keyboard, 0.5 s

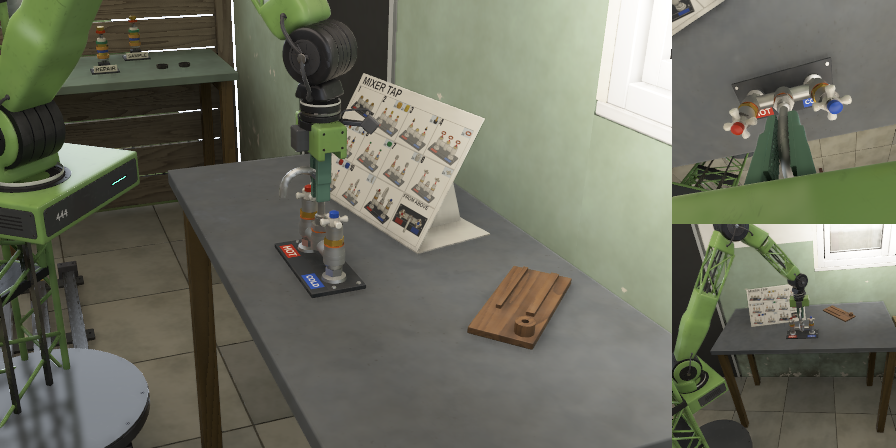R -23 497 1231, 0 100 0, 36 0 -93, 12. Base. Camera 616, 0 40 92, 100 0 0

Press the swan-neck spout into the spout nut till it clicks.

> r1 z15
